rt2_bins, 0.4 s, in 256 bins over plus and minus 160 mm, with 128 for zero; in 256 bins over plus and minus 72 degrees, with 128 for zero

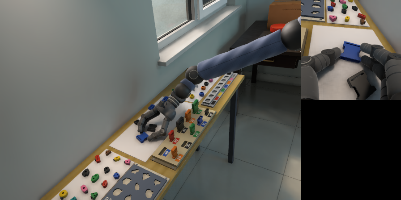R 840 -206 23, 35 82 -46, 94 -29 19, 42, tips 0 -33 176, 15 29 178, -15 34 178. Base. Camera 304 387 691, 53 -66 -53, -83 -54 -16

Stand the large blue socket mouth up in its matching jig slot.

0 128 128 128 128 128 128 212 128 128 128 128 128 127 128 126 127 128 128 128
